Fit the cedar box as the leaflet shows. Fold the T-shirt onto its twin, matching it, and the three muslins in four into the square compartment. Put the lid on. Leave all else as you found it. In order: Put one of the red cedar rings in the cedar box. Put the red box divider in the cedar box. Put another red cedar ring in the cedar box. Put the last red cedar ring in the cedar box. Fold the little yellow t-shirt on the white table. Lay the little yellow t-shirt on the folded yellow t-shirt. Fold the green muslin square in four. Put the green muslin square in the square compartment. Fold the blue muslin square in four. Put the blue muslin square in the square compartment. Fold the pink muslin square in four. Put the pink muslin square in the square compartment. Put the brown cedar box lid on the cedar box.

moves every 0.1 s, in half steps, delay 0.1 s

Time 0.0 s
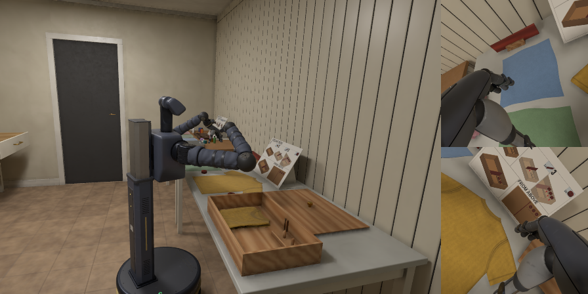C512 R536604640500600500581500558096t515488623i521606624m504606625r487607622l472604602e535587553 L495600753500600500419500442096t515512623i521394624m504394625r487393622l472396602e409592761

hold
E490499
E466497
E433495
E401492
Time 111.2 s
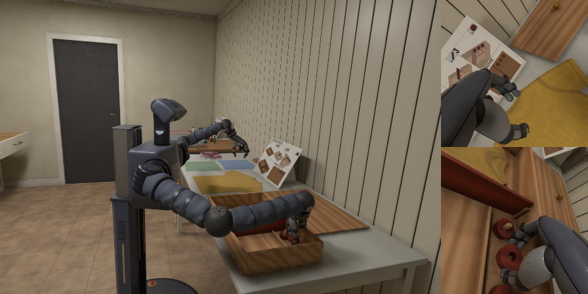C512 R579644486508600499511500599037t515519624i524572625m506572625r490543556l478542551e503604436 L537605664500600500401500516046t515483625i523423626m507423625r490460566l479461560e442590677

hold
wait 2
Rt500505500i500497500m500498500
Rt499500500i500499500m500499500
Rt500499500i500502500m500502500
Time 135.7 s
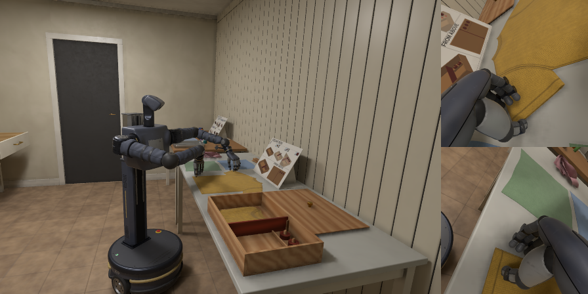C512 R464651695500600497490503599032t515523624i521570625m504570626r488571622l472573609e434602602 L530652736505600494439508579032t515477625i521430625m504430625r487429622l472427609e449592801

hold
L500504500t501500500
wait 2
R502502498t500505500i500497500m500495500r500496500l500496500 L502504498t501495500i500503501m500503501r500505500l500504500
R502500494i500496500m500494500r500495500l500495500 L502502496i500504500m500504500l500505500
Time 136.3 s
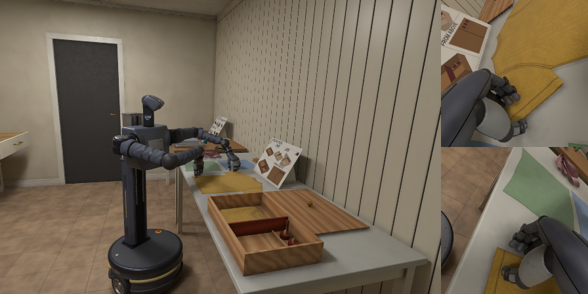C512 R463652695500600497490503599032t515523624i521570625m504570626r488571622l472573609e434603602 L530652736505600494439508579032t515477624i521430625m504430625r487429622l472427609e450592801

R501500492t500505500i500496500m500494500r500495500l500495500 L504504494t500494500i500505500m500505500r500506500l500505500
R500500494t500505500i500496500m500494500r500495500l500495500 L504504492t500494500i500506500m500505500r500506500l500505500
R500502494t500504500i500496500m500494500r500495500l500495500 L504502492m500505500r500506500l500505500
R502502494t500504500i500496500m500494500r500495500l500495500 L504504494t500494500i500505500m500505500r500506500l500505500
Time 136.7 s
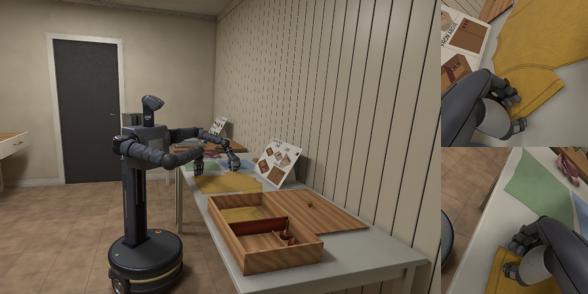C512 R463652694500600497490503599019t515530624i521565625m504562626r488564622l472566609e434603601 L531652735505600494439507579021t515472625i521437626m504436625r487437622l472434609e451592800

R502500494t500505500i500496500m500494499r500495500l500495500 L504502494t500494500i500506500m500505500r500506500l500505500
R500500494t500504500i500496500m500494499r500495500l500495500 L504502494t500493500i500506500m500505500r500506500l500505500
R501502492t500505500i500495500m500494500r500495500l500495500 L506504494t500493499i500506500m500505500r500506500l500505500
Rt500505500i500495500r500495500l500495500 L504502494t500493499i500507500m500505500r500506500l501505500
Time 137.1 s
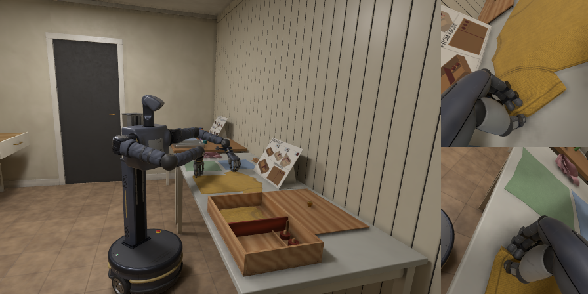C512 R464652693500600497490503599009t515534625i521561625m504555625r488558622l472560609e433603600 L532652734505600494439508579011t515467625i521442626m504441625r487444622l472440609e452591800

R500500496t500505500i500495500m500495500r500495500l500495500 Lt500493499i500507499m500505500r500506500l501505500
Rt500505500i500495500m500494500r500495500l501495500 L500502498i500508498m500506500r500506499l500505500
Rt500506500i500495500r500494500l501495500 Lt500495500m500506500l500505500
Rt500507500i500494500r500495500l500495500 Lt500494500m500506500l500505500
